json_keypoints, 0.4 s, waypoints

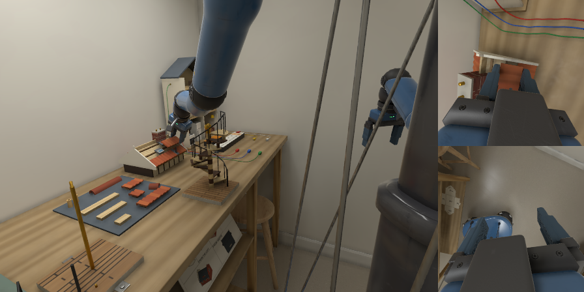R 462 -332 953, 16 -5 -99, -1 -100 5, 94. L 738 431 939, 53 25 -81, -44 -74 -51, 41. Base. Camera -343 295 1235, 95 -5 -31, -6 -100 -4
{"right": {"points": [442.3, -326.2, 1071.0, 462.5, -275.2, 950.0, 461.1, -389.0, 955.5]}, "left": {"points": [674.7, 401.6, 1037.1, 724.5, 408.7, 924.0, 751.1, 453.9, 954.9]}, "base": [0.0, 0.0, 0.000]}

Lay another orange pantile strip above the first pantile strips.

{"right": {"points": [442.5, -326.1, 1071.0, 462.6, -275.1, 950.0, 461.2, -389.0, 955.5]}, "left": {"points": [678.5, 406.3, 1019.0, 731.1, 417.7, 908.8, 753.2, 455.4, 935.0]}}
